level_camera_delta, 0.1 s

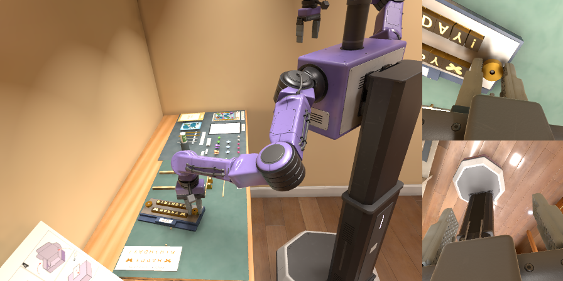R 414 231 1243, 0 100 0, 83 0 55, 94. L -135 673 677, 0 100 1, 100 0 -3, 26. Base. Camera 729, -6 50 86, 99 11 0

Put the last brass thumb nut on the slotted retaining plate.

R500500500 L501500500499569500475 B500500500
